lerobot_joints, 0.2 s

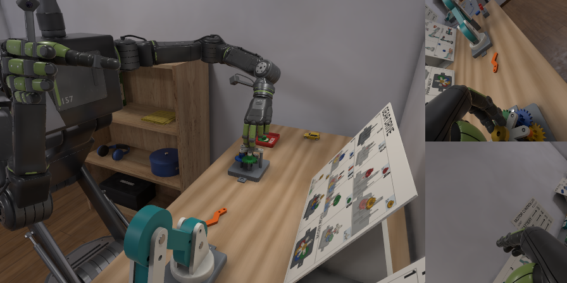R joints 42 10 -6 132 -17 -80 92, 538 -247 428, 95 32 -2, 32 -92 23, 96, tips 15 -12 123, 21 106 124, 4 106 125, -13 107 122, -28 104 102. L joints 91 60 -98 83 124 -62 -63, 508 284 99, 0 0 -100, -24 97 0, 15, tips 14 -33 123, 25 -63 125, 5 -64 125, -10 -43 56, -22 -42 51. Torso joints 375. Base. Camera 878 -458 491, -52 74 -43, 82 57 -1
{"right_j1.pos": 41.6, "right_j2.pos": 10.4, "right_j3.pos": -6.1, "right_j4.pos": 131.9, "right_j5.pos": -16.5, "right_j6.pos": -79.7, "right_j7.pos": 91.9, "right_grip.pos": 100, "right_thumb_x.pos": 15.0, "right_thumb_y.pos": -12.0, "right_thumb_z.pos": 123.1, "right_index_x.pos": 21.1, "right_index_y.pos": 105.7, "right_index_z.pos": 124.2, "right_middle_x.pos": 3.9, "right_middle_y.pos": 106.2, "right_middle_z.pos": 125.3, "right_ring_x.pos": -12.5, "right_ring_y.pos": 106.7, "right_ring_z.pos": 121.6, "right_little_x.pos": -28.1, "right_little_y.pos": 104.4, "right_little_z.pos": 102.2, "left_j1.pos": 90.9, "left_j2.pos": 59.5, "left_j3.pos": -98.2, "left_j4.pos": 82.6, "left_j5.pos": 124.0, "left_j6.pos": -62.2, "left_j7.pos": -63.4, "left_grip.pos": 15, "left_thumb_x.pos": 14.2, "left_thumb_y.pos": -33.5, "left_thumb_z.pos": 122.7, "left_index_x.pos": 24.8, "left_index_y.pos": -62.7, "left_index_z.pos": 124.8, "left_middle_x.pos": 5.1, "left_middle_y.pos": -63.5, "left_middle_z.pos": 125.1, "left_ring_x.pos": -10.3, "left_ring_y.pos": -43.1, "left_ring_z.pos": 56.1, "left_little_x.pos": -21.9, "left_little_y.pos": -41.6, "left_little_z.pos": 50.9, "t1.pos": 375.1, "forward.pos": 0.0, "left.pos": 0.0, "turn_left.pos": 0.0}

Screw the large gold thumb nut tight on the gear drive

{"right_j1.pos": 41.6, "right_j2.pos": 10.5, "right_j3.pos": -6.1, "right_j4.pos": 132.1, "right_j5.pos": -16.5, "right_j6.pos": -79.8, "right_j7.pos": 91.9, "right_grip.pos": 100, "right_thumb_x.pos": 14.9, "right_thumb_y.pos": -11.9, "right_thumb_z.pos": 123.1, "right_index_x.pos": 21.1, "right_index_y.pos": 105.6, "right_index_z.pos": 124.3, "right_middle_x.pos": 3.9, "right_middle_y.pos": 106.2, "right_middle_z.pos": 125.3, "right_ring_x.pos": -12.6, "right_ring_y.pos": 106.7, "right_ring_z.pos": 121.6, "right_little_x.pos": -28.2, "right_little_y.pos": 104.3, "right_little_z.pos": 102.2, "left_j1.pos": 88.2, "left_j2.pos": 51.3, "left_j3.pos": -94.3, "left_j4.pos": 69.4, "left_j5.pos": 127.9, "left_j6.pos": -80.4, "left_j7.pos": -87.0, "left_grip.pos": 0, "left_thumb_x.pos": 17.2, "left_thumb_y.pos": -62.7, "left_thumb_z.pos": 109.3, "left_index_x.pos": 20.9, "left_index_y.pos": -46.1, "left_index_z.pos": 118.3, "left_middle_x.pos": 5.3, "left_middle_y.pos": -46.6, "left_middle_z.pos": 117.6, "left_ring_x.pos": -10.4, "left_ring_y.pos": -43.4, "left_ring_z.pos": 56.0, "left_little_x.pos": -21.5, "left_little_y.pos": -41.5, "left_little_z.pos": 51.1, "t1.pos": 375.1, "forward.pos": 0.0, "left.pos": 0.1, "turn_left.pos": 0.0}
